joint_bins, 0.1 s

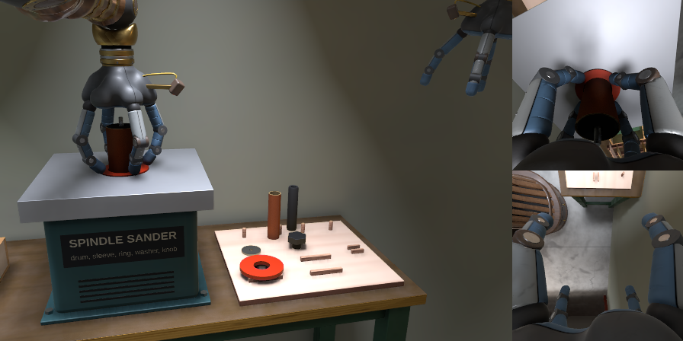R joints 36 79 -83 104 -98 93 -78, 674 -78 383, 2 11 -99, 81 -59 -5, 195, tips 0 -110 179, 109 0 179, 0 109 179, -109 0 179. L joints 85 72 -91 88 72 -88 37, 578 679 243, 0 0 -100, -83 -55 0, 70, tips 0 42 179, 45 0 179, -1 -48 179, -48 1 179. Torso joints 485. Base. Camera -255 510 475, 95 -10 -29, -10 -99 2

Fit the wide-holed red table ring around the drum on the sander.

128 128 128 128 128 128 128 255 128 128 128 128 128 128 128 128 128 128 128 128 128 128 128 128 128 128 128 111 128 130 128 130 128 128 128 126 128 126 128 128 128 128 128 128
